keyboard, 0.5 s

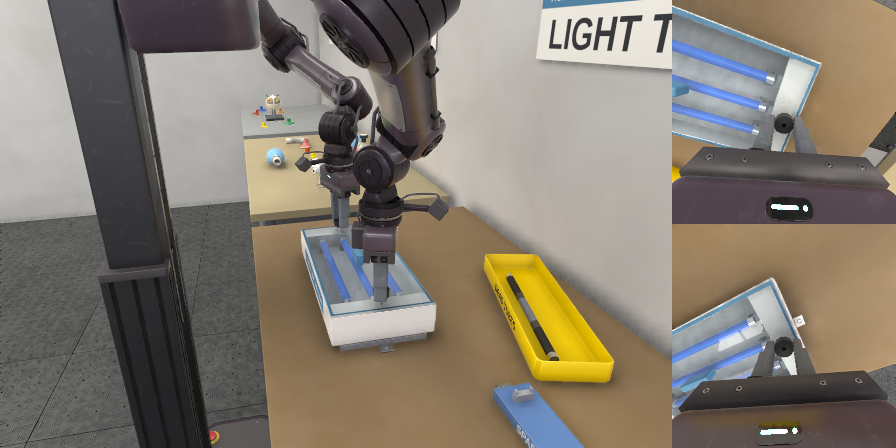R 63 389 672, 0 100 0, -15 0 -99, 26. L -1 393 994, 0 100 0, -42 0 91, 26. Base. Camera 483, -1 38 93, 100 3 0

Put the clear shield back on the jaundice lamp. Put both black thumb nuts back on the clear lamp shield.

R> f3 q4 x26 L> f3 q4 x26
